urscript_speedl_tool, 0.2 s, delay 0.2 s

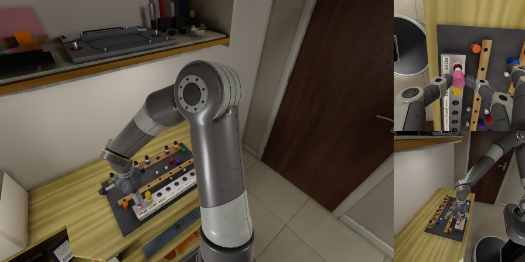R -262 700 407, -4 100 5, -61 -7 79, 18, tips 0 -23 176, 30 95 176, 0 18 178, -30 95 176. Base. Camera 841, 0 65 76, 100 0 0

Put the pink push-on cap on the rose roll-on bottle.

speedl(in_tool([-0.001, 0.003, 0.041, 0.08, 0.00, 0.00]), a=5)
rq_move(249)
set_thumb([0.000, 0.000, 0.000])
set_index([0.000, 0.000, 0.000])
set_middle([0.000, 0.000, 0.000])
set_ring([0.000, 0.000, 0.000])
set_base([0.000, 0.000, 0.00])
